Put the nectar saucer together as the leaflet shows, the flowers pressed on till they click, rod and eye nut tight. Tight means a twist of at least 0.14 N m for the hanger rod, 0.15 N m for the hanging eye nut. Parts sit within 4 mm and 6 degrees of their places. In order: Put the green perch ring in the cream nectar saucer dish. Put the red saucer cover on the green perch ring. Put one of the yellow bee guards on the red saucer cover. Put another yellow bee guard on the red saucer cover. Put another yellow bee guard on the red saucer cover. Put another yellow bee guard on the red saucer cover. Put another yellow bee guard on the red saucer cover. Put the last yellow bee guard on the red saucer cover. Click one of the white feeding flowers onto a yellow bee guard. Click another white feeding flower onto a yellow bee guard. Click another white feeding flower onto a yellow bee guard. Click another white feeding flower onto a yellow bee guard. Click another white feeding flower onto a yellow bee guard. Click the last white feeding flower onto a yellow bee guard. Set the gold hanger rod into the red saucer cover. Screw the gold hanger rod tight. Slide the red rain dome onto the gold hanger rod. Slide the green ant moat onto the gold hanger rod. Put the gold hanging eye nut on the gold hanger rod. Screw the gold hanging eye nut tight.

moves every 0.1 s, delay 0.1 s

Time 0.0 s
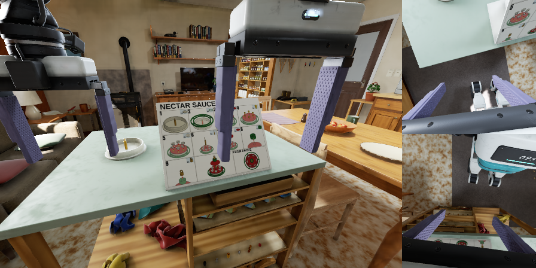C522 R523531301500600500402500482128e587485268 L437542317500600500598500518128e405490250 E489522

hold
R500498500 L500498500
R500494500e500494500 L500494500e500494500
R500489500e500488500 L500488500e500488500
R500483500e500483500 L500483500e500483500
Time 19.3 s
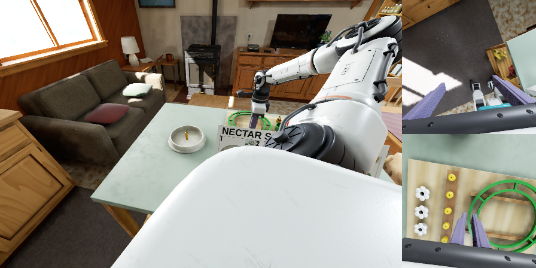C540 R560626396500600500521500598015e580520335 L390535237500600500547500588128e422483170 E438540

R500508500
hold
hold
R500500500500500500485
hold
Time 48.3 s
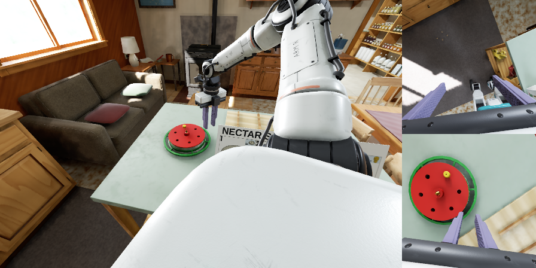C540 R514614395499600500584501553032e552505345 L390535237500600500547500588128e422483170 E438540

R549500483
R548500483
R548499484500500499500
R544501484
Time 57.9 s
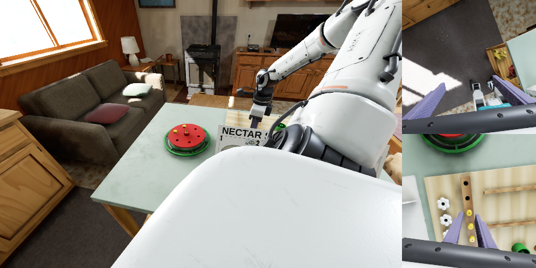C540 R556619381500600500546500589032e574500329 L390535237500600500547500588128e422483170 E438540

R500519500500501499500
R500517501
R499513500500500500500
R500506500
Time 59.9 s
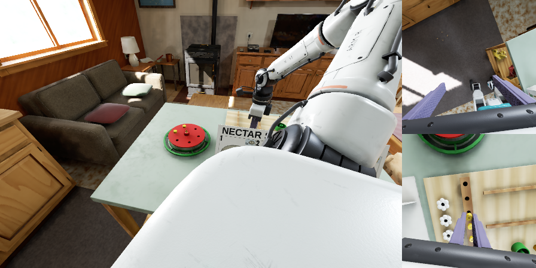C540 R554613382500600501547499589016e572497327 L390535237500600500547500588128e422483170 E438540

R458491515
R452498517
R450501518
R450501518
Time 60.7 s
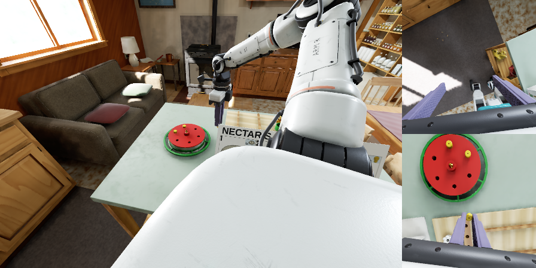C540 R514610397501600499547500588016e553509346 L390535237500600500547500588128e422483170 E438540

R451503518
R456508515
R469512510
R483513506
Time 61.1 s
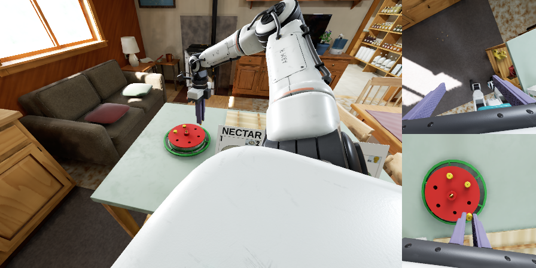C540 R494612403501600499547500588016e537515352 L390535236500600500547500588128e422483170 E438540

R493508503
hold
hold
hold
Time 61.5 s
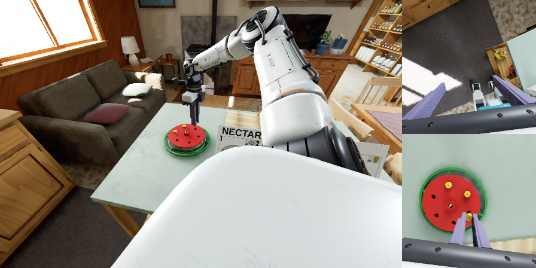C540 R491615405500600500547500588016e535516352 L390535236500600500547500588128e422483170 E438540

R501506499
R501511499
R500513500
R499511501
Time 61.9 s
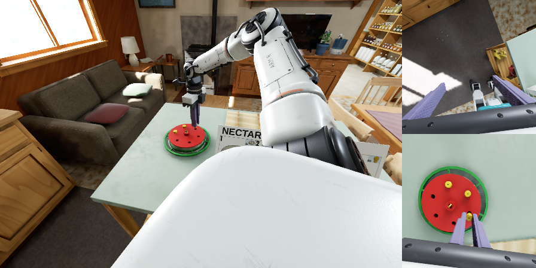C540 R492618404500600500547500588016e534517353 L390535237500600500547500588128e422483170 E438540

R500511500
R500511500
R500508500
hold
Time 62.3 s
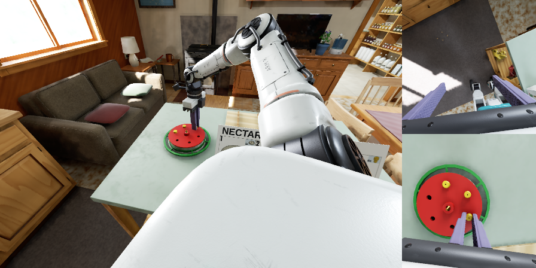C540 R492623404500600500547500588016e533519354 L390535237500600500547500588128e422483170 E438540

hold
R500501500500500500511
hold
hold
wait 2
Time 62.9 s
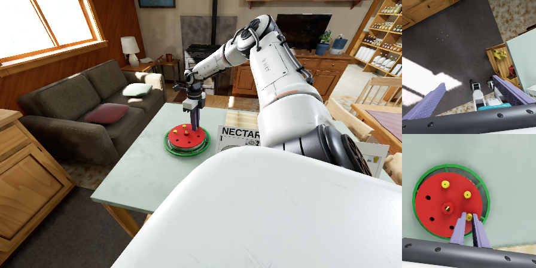C540 R492623404500600500547500588028e533519354 L390535237500600500547500588128e422483170 E438540

R500500500
R500495500
R500486500
R504481499
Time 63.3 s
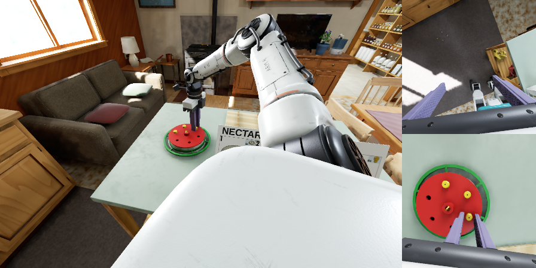C540 R492621404500600500547500588027e534518353 L390535236500600500547500588128e422483170 E438540

R511479497
R523483493500500500505
R537492488
R547499484e542491487
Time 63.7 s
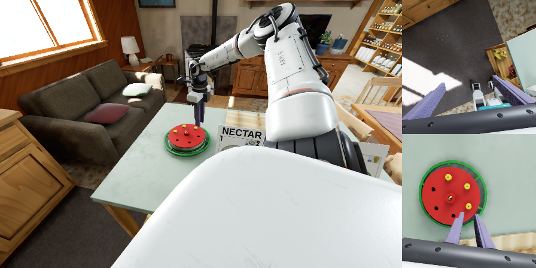C540 R502614401500600501546499589027e547514350 L390535237500600500547500588128e422483170 E438540

R549501483
R550500483
R552500482
R554500482
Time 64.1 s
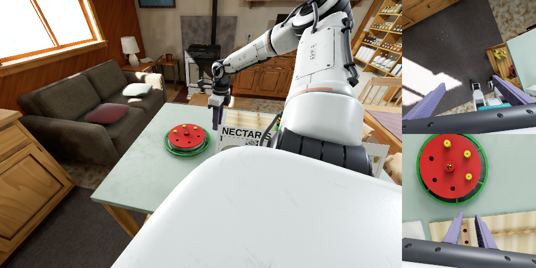C540 R523614394499600501546500589032e562507342 L390535237500600500547500588128e422483170 E438540

R554500482
R553500483
R553500483
R553500482
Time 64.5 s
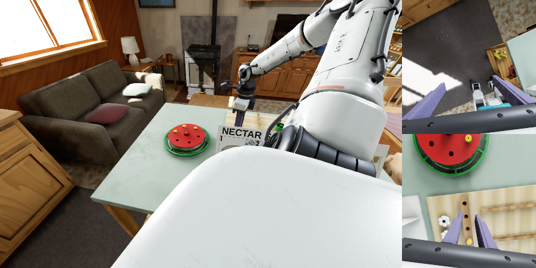C540 R547614386500600501546500589032e571500331 L390535236500600500547500588128e422483170 E438540

R551500483
R544502485
R530506490
R517508495
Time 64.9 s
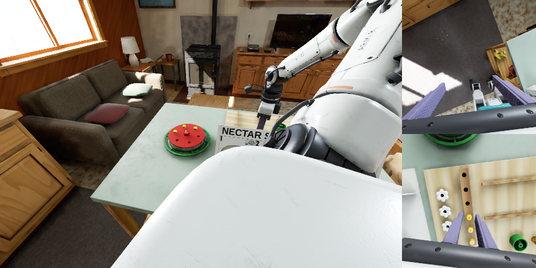C540 R565615379499600500546500589032e577498324 L390535237500600500547500588128e422483170 E438540

R507505498
hold
R500500500
hold
R500502500
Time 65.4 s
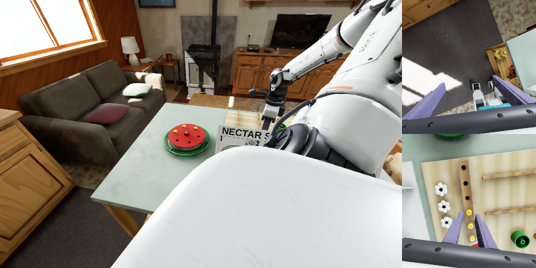C540 R567617379500600500546500589032e578499324 L390535237500600500547500588128e422483170 E438540

R500507500
R500512500
R500517500
R499520500
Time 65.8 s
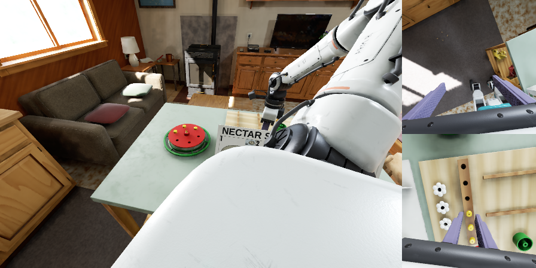C540 R567622379500600500546500589032e577501326 L390535237500600500547500588128e422483170 E438540

R499517500
R500511500
hold
hold
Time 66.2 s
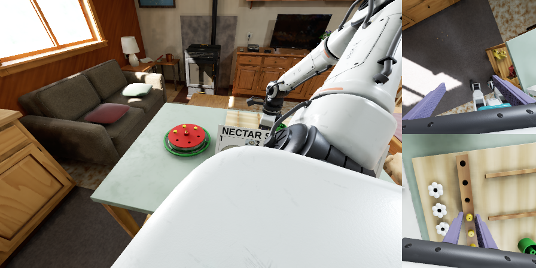C540 R567627379500600500546500589032e577504329 L390535237500600500547500588128e422483170 E438540

R500500501500500500468
hold
R500500500
hold
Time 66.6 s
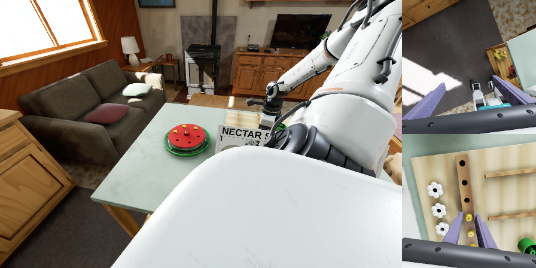C540 R567627379500600500546500589032e577504329 L390535236500600500547500588128e422483170 E438540

hold
hold
hold
hold
R500492500
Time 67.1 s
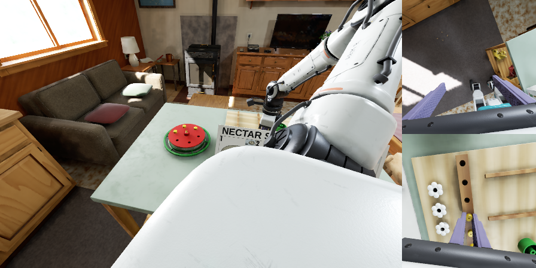C540 R567627379500600500546500589016e577504329 L390535237500600500547500588128e422483170 E438540

R500482500
R499469500
R495462500
R479469500
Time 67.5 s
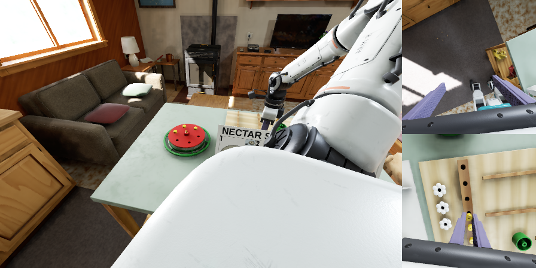C540 R566615379500600501546499589016e577498323 L390535237500600500547500588128e422483170 E438540

R463481501
R452492502
R447498503
R445501502
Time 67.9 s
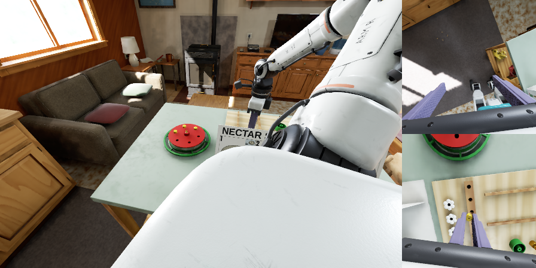C540 R546609380501600500546500589016e570494327 L390535237500600500547500588128e422483170 E438540

R445501502
R444500502
R444500502
R445500502
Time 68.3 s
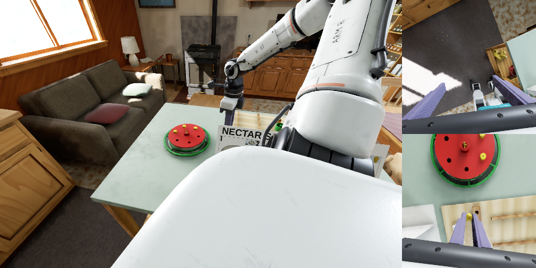C540 R522610381501600500546500589016e560496335 L390535237500600500547500588128e422483170 E438540

R445500503e472507518
R445500503e468507517
R445500503e466508515
R444499503e463508513
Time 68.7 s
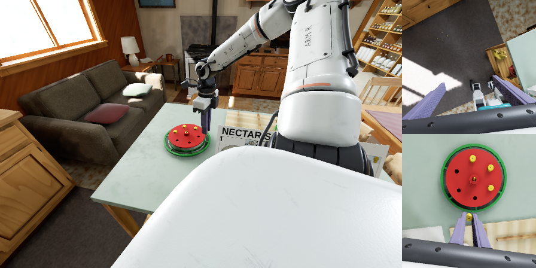C540 R498610382501600500547500588016e545500343 L390535236500600500547500588128e422483170 E438540

R445499503
R447503503
R451507503
R466512502
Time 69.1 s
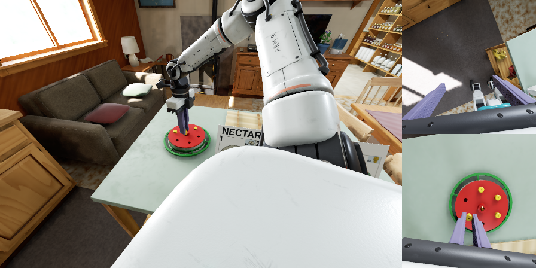C540 R475611383501600500547500588016e527504347 L390535237500600500547500588128e422483170 E438540

R482514501
R493509501
hold
hold
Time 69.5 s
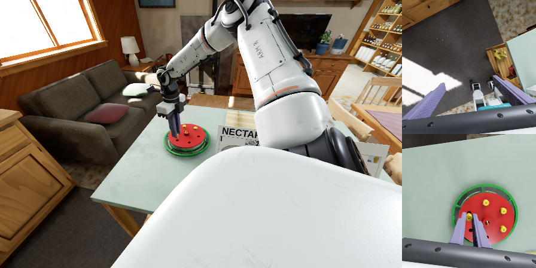C540 R470615383500600500547500588016e522506348 L390535237500600500547500588128e422483170 E438540

hold
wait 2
R501505500
R501511500
R500513501
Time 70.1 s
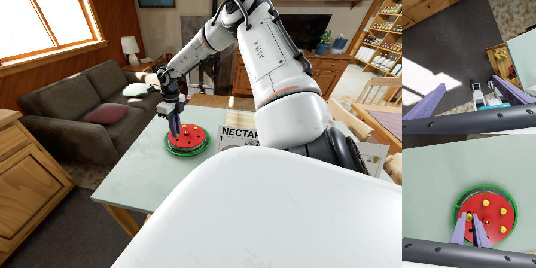C540 R470617383500600500547500589016e521507349 L390535237500600500547500588128e422483170 E438540

R500511501
R500511500
R500512499
R500508500
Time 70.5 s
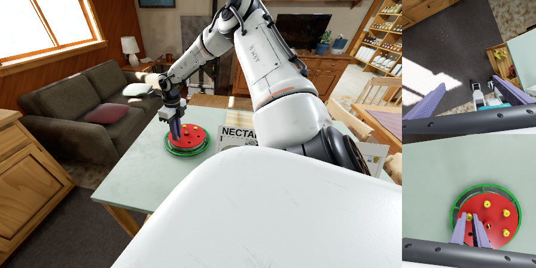C540 R470622383500600500547500589016e520510350 L390535237500600500547500588128e422483170 E438540

hold
hold
R500500500500500500511
hold
hold
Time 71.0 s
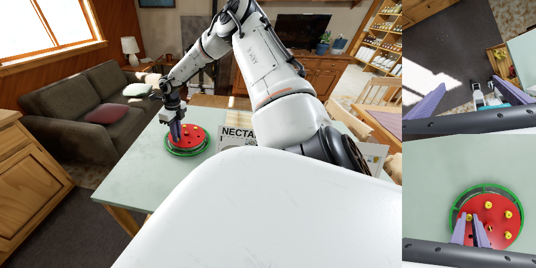C540 R470623383500600500547500589017e520510350 L390535237500600500547500588128e422483170 E438540

hold
R500499500
R500493500
R501485500
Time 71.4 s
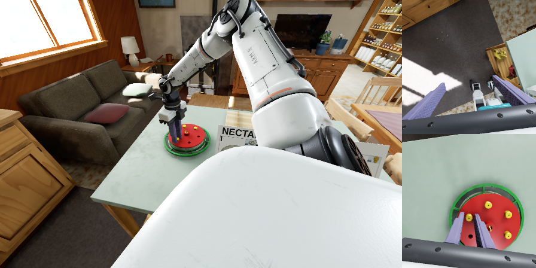C540 R470622383500600500547500589027e520510349 L390535236500600500547500588128e422483170 E438540

R506479499
R513478499500500500505
R528486499
R542495498
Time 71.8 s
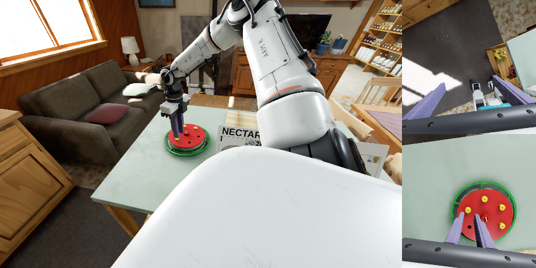C540 R477614383500600501546500589027e529504348 L390535237500600500547500588128e422483170 E438540

R550500497
R552501497e539493492
R552501497e535492489
R552500497
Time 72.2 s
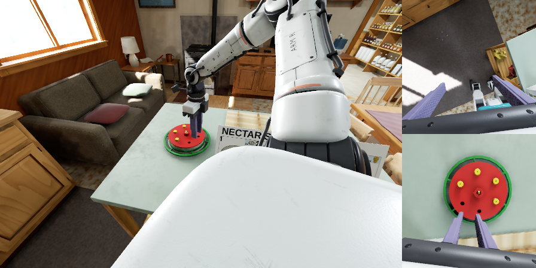C540 R499614382499600500546500589032e547501344 L390535237500600500547500588128e422483170 E438540

R553500497
R554500497
R554500497
R553499497
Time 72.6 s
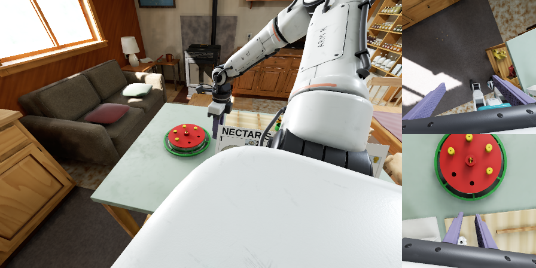C540 R522614380499600500546500589032e560498336 L390535236500600500547500588128e422483170 E438540

R552499497
R552500497
R553500497
R553500497
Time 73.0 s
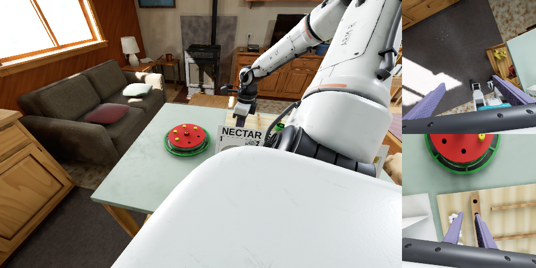C540 R545614378499600500546500589032e570496328 L390535236500600500547500588128e422483170 E438540

R552500497
R552500497
R551500497
R547501497
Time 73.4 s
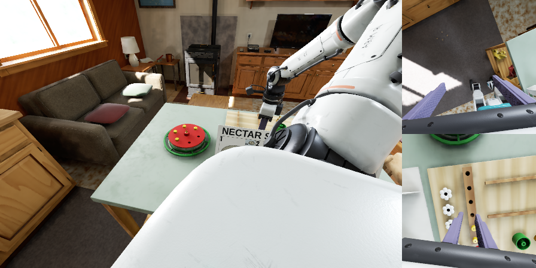C540 R568614377499600500546500589032e579497321 L390535237500600500547500588128e422483170 E438540

R533505498
R519508499
R508506500
hold
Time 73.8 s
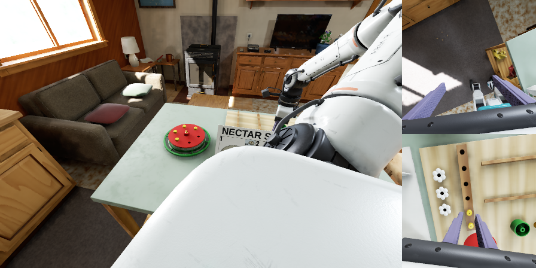C540 R578617376500600500546500589032e582499320 L390535236500600500547500588128e422483170 E438540

hold
R499506500
R499512500
R500517500
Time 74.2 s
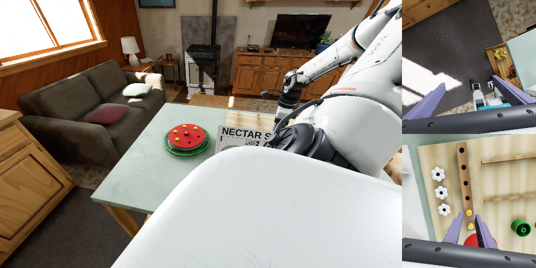C540 R578619376500600500546500589032e582501321 L390535237500600500547500588128e422483170 E438540

R500519500
R499517500
R499512501500500499500
R500507500
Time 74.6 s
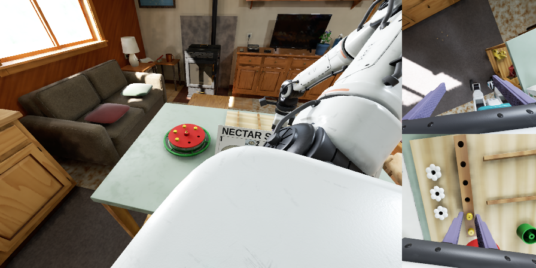C540 R578626376500600500546500589032e581504325 L390535237500600500547500588128e422483170 E438540

hold
hold
R500499500500500500468
hold
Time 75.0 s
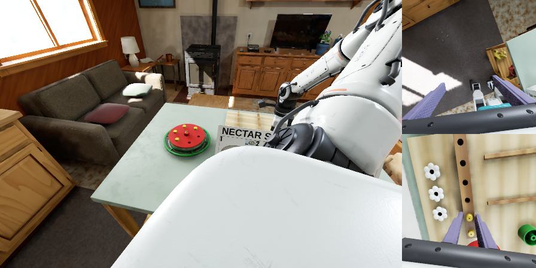C540 R578627376501600500546500589032e581504325 L390535237500600500547500588128e422483170 E438540

hold
hold
hold
hold
